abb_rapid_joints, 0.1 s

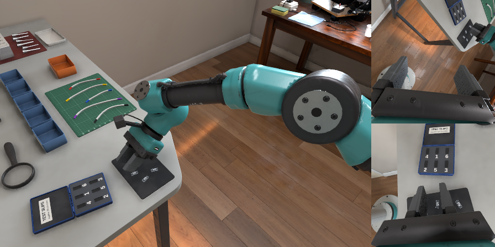R joints -7 67 53 36 56 84, 810 -26 67, 10 76 -64, 99 -13 0, 27. L joints 2 8 128 146 -13 52, 488 203 251, 54 -15 -83, 36 -85 39, 94. Camera 397 194 643, 49 -53 -69, -72 -69 2
T_ROB_R: MoveAbsJ [-6.5,66.7,52.7,35.7,55.8,83.6], vmax, fine, tool0;
T_ROB_R: g_MoveTo 26.7;
T_ROB_L: MoveAbsJ [1.8,8.0,127.8,145.6,-12.8,52.1], vmax, fine, tool0;
T_ROB_L: g_MoveTo 94.0;

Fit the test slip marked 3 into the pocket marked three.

T_ROB_R: MoveAbsJ [-5.4,66.7,53.6,34.1,61.9,77.9], vmax, fine, tool0;
T_ROB_L: MoveAbsJ [1.7,8.0,127.8,145.5,-12.9,52.2], vmax, fine, tool0;
